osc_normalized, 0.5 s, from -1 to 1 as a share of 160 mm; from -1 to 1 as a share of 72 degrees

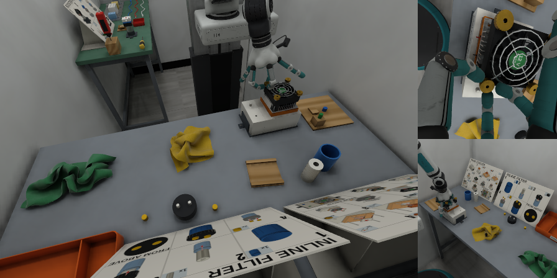R 422 78 147, 20 21 -96, 79 -62 3, 24, tips 0 -20 132, 113 -37 129, 12 16 133, -11 16 133, -110 -36 132. Base. Camera 979 -234 578, -64 9 -76, 20 98 -6

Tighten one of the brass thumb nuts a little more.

[0.000, 0.002, 0.002, 0.004, -0.004, -0.007, 0.82, 0.000, 0.020, -0.003, 0.000, 0.000, 0.000, -0.018, -0.018, -0.001, 0.016, -0.022, 0.000, 0.000, 0.000, 0.000, 0.000, 0.000, 0.000]
